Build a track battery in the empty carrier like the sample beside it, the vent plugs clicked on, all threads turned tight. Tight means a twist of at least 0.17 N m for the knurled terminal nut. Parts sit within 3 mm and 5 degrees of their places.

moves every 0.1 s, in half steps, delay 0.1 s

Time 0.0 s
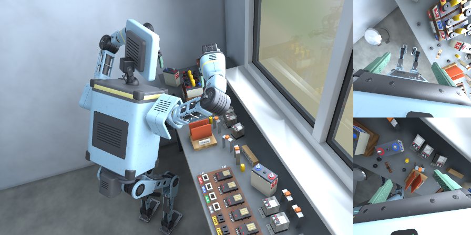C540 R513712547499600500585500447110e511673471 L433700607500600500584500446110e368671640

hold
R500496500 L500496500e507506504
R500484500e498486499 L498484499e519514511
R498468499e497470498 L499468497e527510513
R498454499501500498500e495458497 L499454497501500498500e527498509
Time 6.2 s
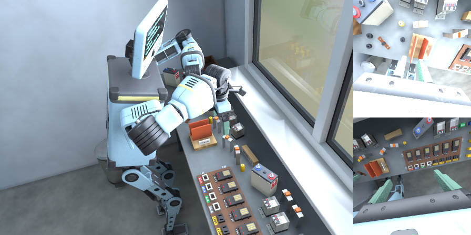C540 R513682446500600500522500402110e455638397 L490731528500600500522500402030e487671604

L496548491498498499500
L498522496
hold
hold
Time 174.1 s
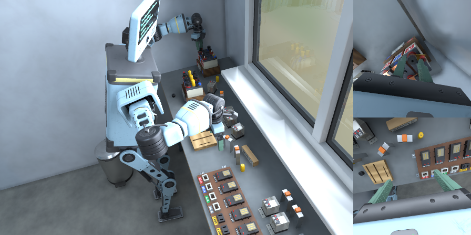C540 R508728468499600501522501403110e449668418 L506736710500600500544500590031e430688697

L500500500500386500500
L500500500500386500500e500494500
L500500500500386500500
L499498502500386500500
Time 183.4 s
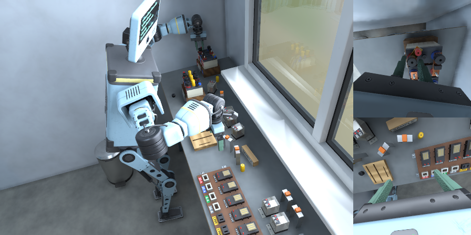C540 R508728468499600501522501403110e449668418 L506738710500600500600500497031e429689697

L500500500500398500500
L500500500500396500500
L500500500500400500500
L500500500500426500500e496494500
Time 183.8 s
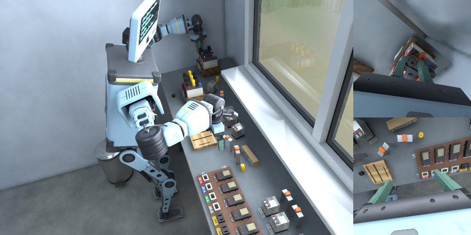C540 R508728468499600501522501403110e449668418 L506738710500600500567500574031e429690697

L500500500500456500500
L500498500500480500500
L500500500500494500500
L500494500
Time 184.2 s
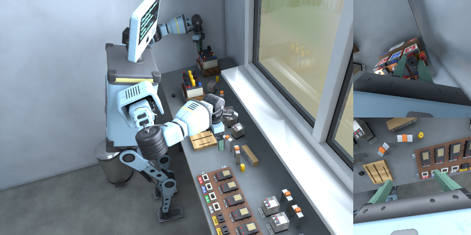C540 R508728468499600501522501403110e449668418 L506738710500600500543500590031e429689697

L500486500500492500500
L500488500500452500500
L500496500500408500500
L500502500500386500500
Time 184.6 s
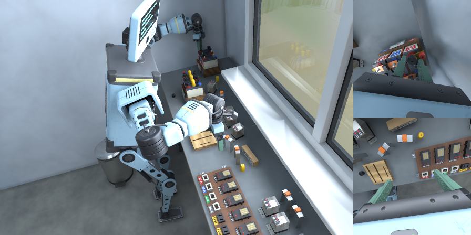C540 R508728468499600501522501403110e449668418 L506736710500600500519500598031e429688697

L500500500500382500500
L500500500502380501500
L500500500502382501500
L500500500500382500500e500494500
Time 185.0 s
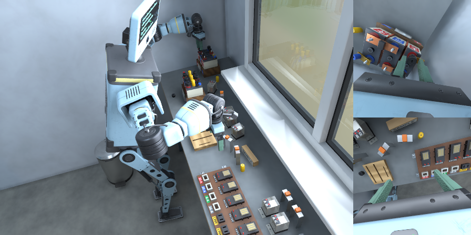C540 R508728468499600501522501403110e449668418 L506736710500600500445500584031e430689697

L500500500500382500500
L500500500500382500500
L500500500500382500500
L500500500500382500500
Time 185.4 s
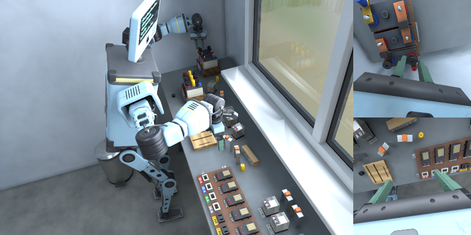C540 R508728468499600501522501403110e449668418 L506736710500600500401500512031e430688697

L500500500500382500500
L500500500500382500500
L500500500500390500500
L500502500500430500500
